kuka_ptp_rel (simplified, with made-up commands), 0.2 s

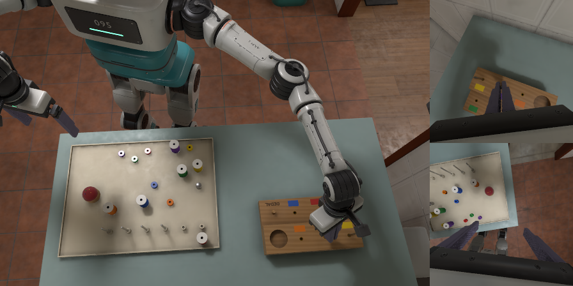R joints 111 22 -84 90 -70 103 -108, 436 -67 243, 0 0 -100, 0 -100 0, 128. L joints 85 68 -76 41 75 -76 -159, 506 737 100, 24 25 -94, 73 -68 1, 4. Torso joints 391. Base. Camera 691 455 1030, -37 -10 -92, -25 97 0

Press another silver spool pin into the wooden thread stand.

R: PTP_REL {A1 -0.01, A2 -0.07, A3 -0.02, A4 -0.11, A5 -0.01, A6 0.01, A7 -0.04}
L: PTP_REL {A1 -0.04, A2 -0.26, A3 0.03, A4 -0.53, A5 0.09, A6 0.13, A7 -0.25}
L: GRIP(19.5)
